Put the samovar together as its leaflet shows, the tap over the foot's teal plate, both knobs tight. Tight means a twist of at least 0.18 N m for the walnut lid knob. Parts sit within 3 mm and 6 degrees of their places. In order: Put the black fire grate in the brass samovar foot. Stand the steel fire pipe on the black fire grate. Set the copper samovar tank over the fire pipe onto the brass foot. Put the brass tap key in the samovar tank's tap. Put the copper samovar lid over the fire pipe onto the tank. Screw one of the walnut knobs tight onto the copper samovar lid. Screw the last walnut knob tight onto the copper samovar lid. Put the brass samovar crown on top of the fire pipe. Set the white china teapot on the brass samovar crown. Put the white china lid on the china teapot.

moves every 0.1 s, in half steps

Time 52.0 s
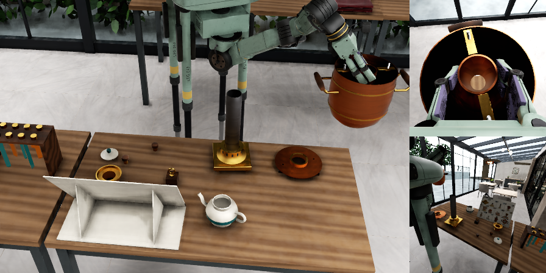C539 R623676540564576487480500402065e580684621

R500486503e494498499
Re496498501
hold
hold
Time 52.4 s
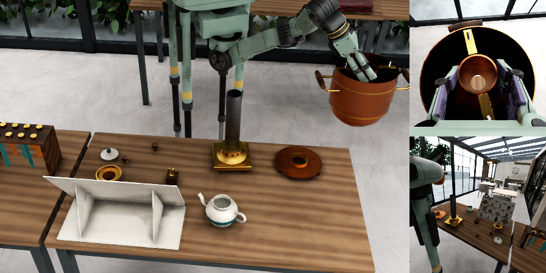C539 R624675541564576486480500402065e579683621

hold
B497498500
B493493500
B488487500
B483482500
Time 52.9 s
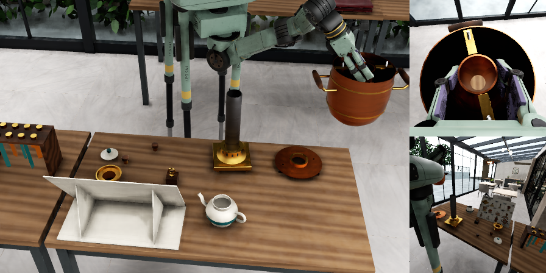C539 R621675542564576487480500402065e576683622

B479478500
R495492504 B475474501
B471470501
B467465501
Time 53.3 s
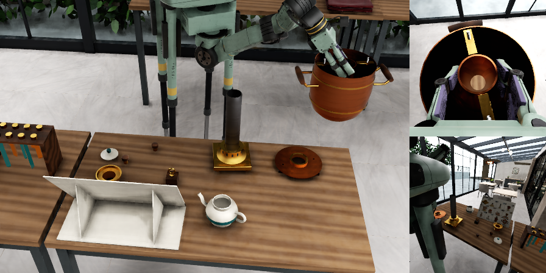C539 R607675549564576487480500402065e562683629

B464462501
B462459501
B461459501
B459458501
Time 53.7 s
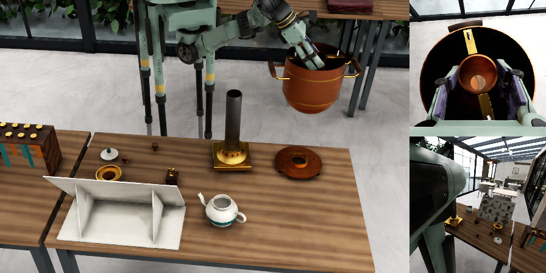C539 R586675559564576487480500402065e542683638

B458456501
B459456500
B460458500
B461459501
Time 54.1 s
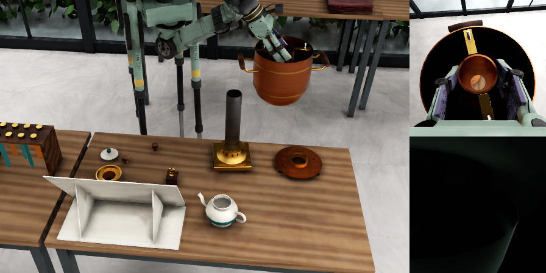C539 R563675569564576487480500402065e518683649

B463460501
B465463501
B467466501
B471470501
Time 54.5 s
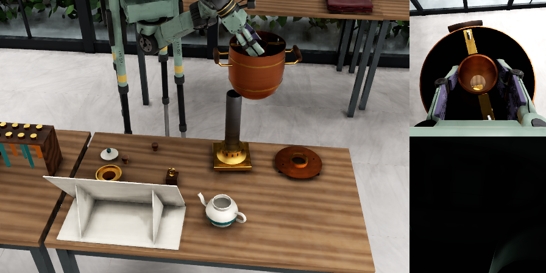C539 R543675579564576487480500402065e498683659

B475474500
B480479500
B484483500
B488487501
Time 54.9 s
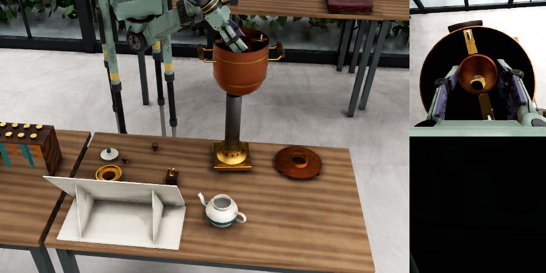C539 R531675585564576487481500402065e486683664

B493493500
hold
hold
hold
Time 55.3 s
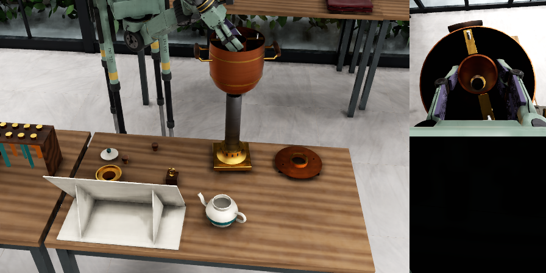C539 R529675586564576487481500402065e484683665

hold
hold
hold
hold
R495496504
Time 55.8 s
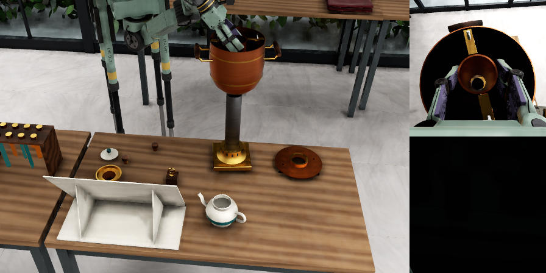C539 R529675586564576487481500402065e484683665

R494500502
R494504502
R494506502502502499500
R495504504
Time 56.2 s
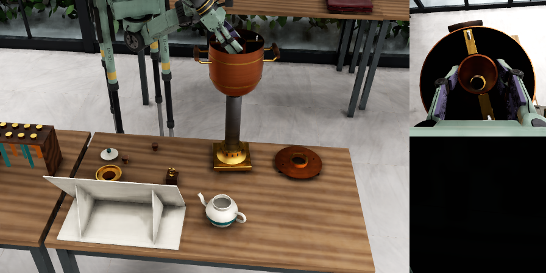C539 R528677585564576487480500402065e486685666

R495502504
hold
hold
R497492502
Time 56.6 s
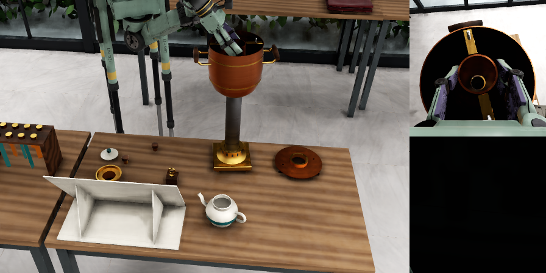C539 R528679586564576487480500402065e487685667

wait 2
R497494502
R500498503500502500500
R500502503
R500506503
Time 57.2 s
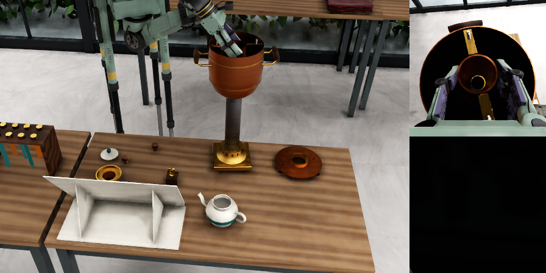C539 R529680586564576486479500402065e488686667

R497510502503500500500
R497516502
R497528502
R500540503
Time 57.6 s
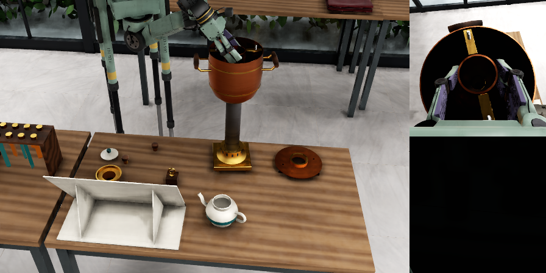C539 R528686586564576487479501402065e491689668

R500548503
R497550502
R497552502500500500500e526530515
R497554502e526532518
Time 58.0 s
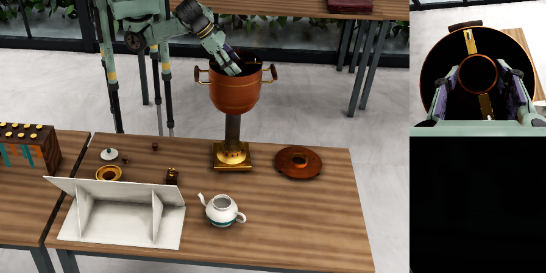C539 R529698586564576487479501402065e498697672

R498552504e522528516
R497554502e520532510
R497554502e518530511
R497552502e517530510
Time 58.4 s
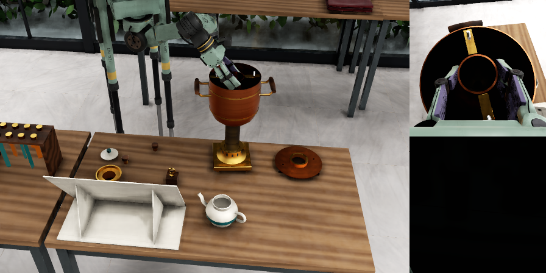C539 R529711586564576486479501402065e503704674

R498552504e515522514
R497554502e511508519
R498552501e509508516
R497550502e511518512
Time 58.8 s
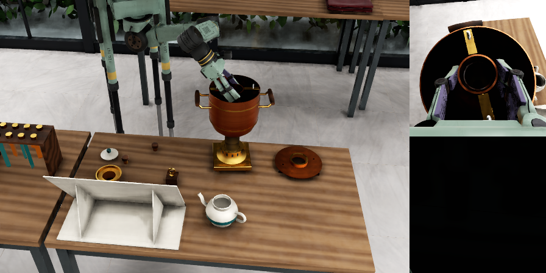C539 R529725586564576487479501402065e506708678

R497552502e512526509
R497554502e509516513
R497552502e505502514
R497546502e504502509
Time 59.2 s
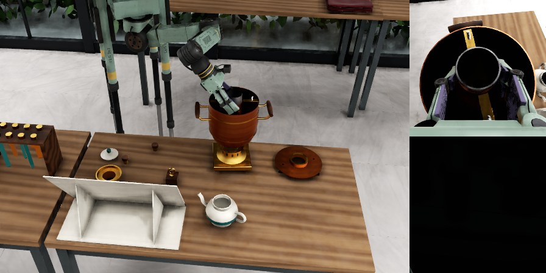C539 R529739586564576487479501402065e509712680

R497534502e505508506
R498524501e505514504
R498512501e502506503
R497502502
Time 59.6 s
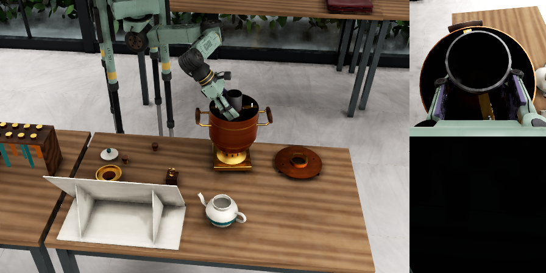C539 R529744586563576487479501402065e510714681

hold
hold
hold
R498500501500500500519
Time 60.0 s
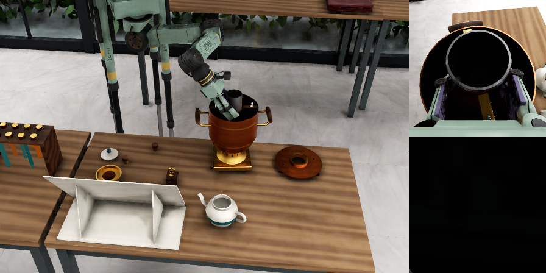C539 R529744586564576487479501402065e510714681

hold
hold
hold
hold
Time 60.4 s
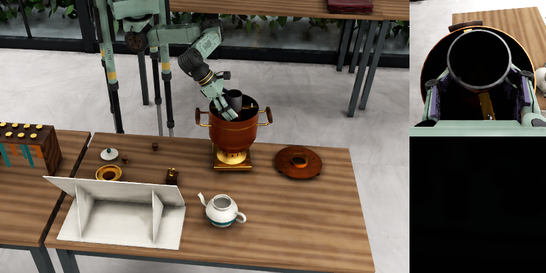C539 R529744586564576487479501402084e510714681

hold
R498498501
R494492502
R487480502
R478466504
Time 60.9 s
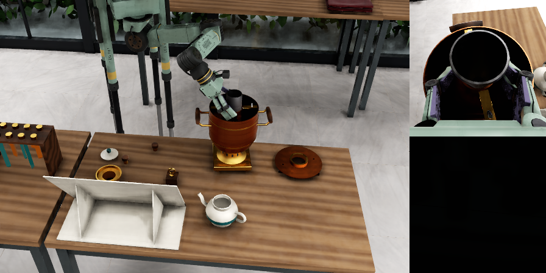C539 R528743586564576487479501402084e509713681

R469456505
R463448507
R460446507
R461448504500500500500
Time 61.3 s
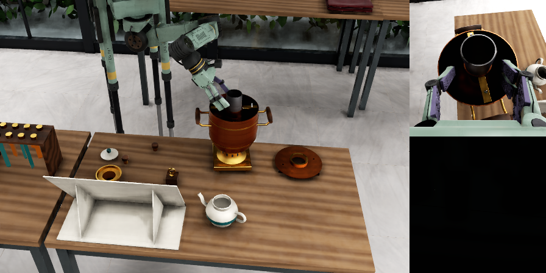C539 R520732588564576486479501402084e507708680

R455462496499500498500e482470486
R445476483498500497500
R436496470499500496500
R428516456500498493500
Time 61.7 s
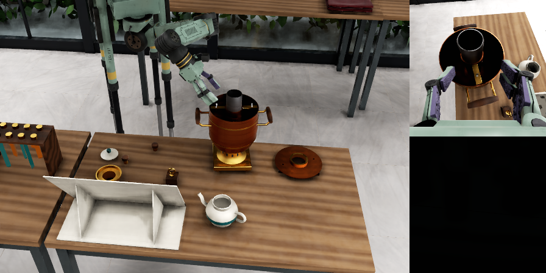C539 R508726585565575486478500402084e503704674

R423530445498498491500
R423534442497498490500
R421538444497500490500e452510428
R425544446497500490500e447496437
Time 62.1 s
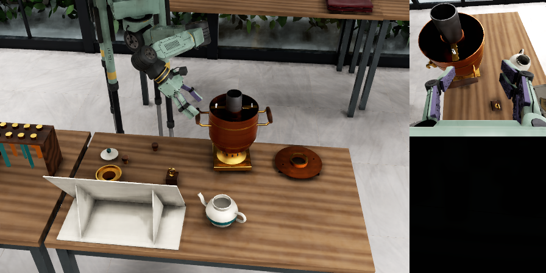C539 R491734573571569486480500402084e494706659

R435552451497500490500e447494445
R441564457497500490500e454512447
R451578464498500491500e463534450
R459590471498500491500e465532456
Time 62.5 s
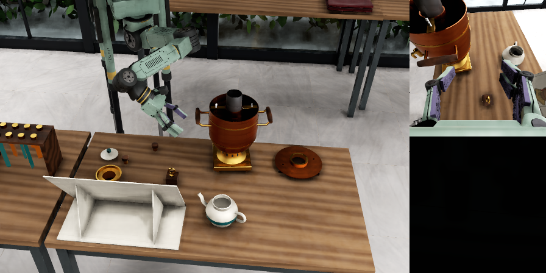C539 R479747564576563485481500402084e483708647

R464596474497500490500e463526460
R467594475497500490500e462530461
R468592476497498492500e457528462
R470582480498500494500e458524466
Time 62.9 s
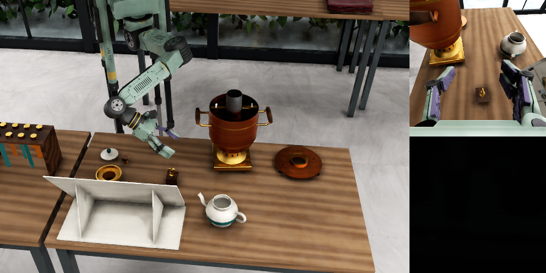C539 R471768558581557485482500402084e475715639

R479558485498500494500
R485544489
R491524494499500498500
R496510498
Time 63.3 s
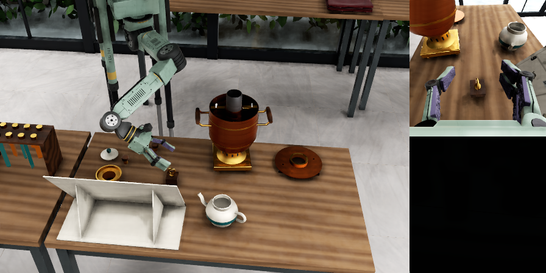C539 R468777556583554485482500402084e469720635

hold
hold
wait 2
R502502499
hold
